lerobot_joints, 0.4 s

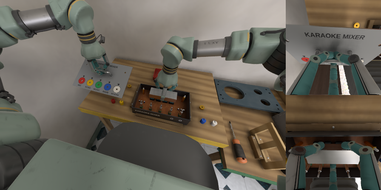R joints 105 12 -108 98 -104 87 -2, 469 3 65, 2 0 -100, -51 -86 -2, 56, tips 0 -35 146, 29 15 145, -36 20 146. L joints 116 59 -104 110 -113 114 -48, 441 325 160, 0 0 -100, 50 -87 0, 0, tips 0 7 146, 5 -2 146, -6 -3 145. Torso joints 266. Base. Camera 99 22 494, 59 16 -79, 25 -97 0
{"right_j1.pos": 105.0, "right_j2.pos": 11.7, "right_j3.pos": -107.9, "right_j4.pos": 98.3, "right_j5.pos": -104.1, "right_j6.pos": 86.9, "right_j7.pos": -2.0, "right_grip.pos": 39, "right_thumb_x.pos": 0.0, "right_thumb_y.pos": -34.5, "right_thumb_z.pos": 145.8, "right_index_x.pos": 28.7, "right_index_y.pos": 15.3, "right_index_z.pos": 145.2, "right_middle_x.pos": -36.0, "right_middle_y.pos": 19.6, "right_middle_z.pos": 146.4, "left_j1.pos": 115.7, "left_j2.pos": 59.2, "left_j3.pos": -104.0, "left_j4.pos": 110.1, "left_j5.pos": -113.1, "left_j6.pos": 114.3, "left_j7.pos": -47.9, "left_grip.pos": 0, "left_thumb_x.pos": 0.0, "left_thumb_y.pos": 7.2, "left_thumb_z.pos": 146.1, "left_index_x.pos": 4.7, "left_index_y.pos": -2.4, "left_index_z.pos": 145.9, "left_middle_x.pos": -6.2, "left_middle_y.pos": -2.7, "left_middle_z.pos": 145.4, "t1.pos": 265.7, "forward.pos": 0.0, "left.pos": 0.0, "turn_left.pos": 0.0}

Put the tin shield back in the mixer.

{"right_j1.pos": 103.9, "right_j2.pos": 11.9, "right_j3.pos": -109.4, "right_j4.pos": 103.9, "right_j5.pos": -111.0, "right_j6.pos": 83.5, "right_j7.pos": 6.6, "right_grip.pos": 29, "right_thumb_x.pos": 0.0, "right_thumb_y.pos": -30.6, "right_thumb_z.pos": 144.9, "right_index_x.pos": 22.7, "right_index_y.pos": 13.3, "right_index_z.pos": 144.3, "right_middle_x.pos": -24.0, "right_middle_y.pos": 13.6, "right_middle_z.pos": 144.4, "left_j1.pos": 115.8, "left_j2.pos": 59.1, "left_j3.pos": -104.0, "left_j4.pos": 110.0, "left_j5.pos": -113.1, "left_j6.pos": 114.4, "left_j7.pos": -48.0, "left_grip.pos": 7, "left_thumb_x.pos": 0.0, "left_thumb_y.pos": -8.6, "left_thumb_z.pos": 136.3, "left_index_x.pos": -15.0, "left_index_y.pos": 8.3, "left_index_z.pos": 130.9, "left_middle_x.pos": 12.7, "left_middle_y.pos": 7.4, "left_middle_z.pos": 131.4, "t1.pos": 265.7, "forward.pos": 0.0, "left.pos": 0.0, "turn_left.pos": 0.0}
